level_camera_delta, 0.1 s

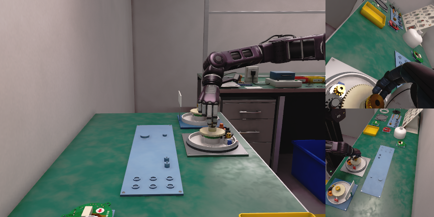R 159 252 824, 1 100 0, -29 1 -96, 24, tips 13 21 104, 20 57 105, 5 57 105, -8 34 55, -18 33 50. Base. Camera 332, 0 24 97, 100 1 0

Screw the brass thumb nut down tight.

R499500499499472500498t500503499i500500500m500498500r500500499l500500499 B500500500
